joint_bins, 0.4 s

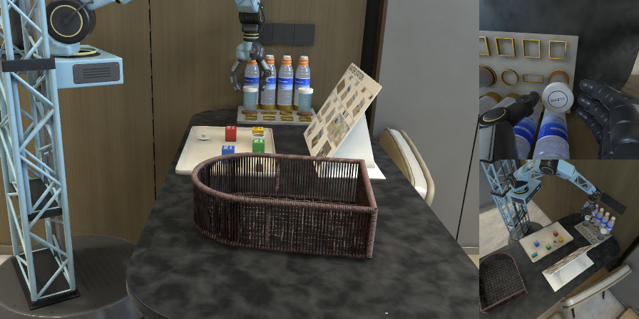R joints 25 54 46 96 -48 51 -106, 761 75 127, 0 0 -100, -84 54 0, 71, tips 0 -48 176, 30 46 178, 0 46 178, -30 46 178. Torso joints 509. Base. Camera -353 -1631 523, 50 80 -33, 85 -53 2

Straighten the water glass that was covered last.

124 135 122 127 123 121 131 110 128 131 128 128 125 128 128 125 128 128 125 128 128 128 128 128
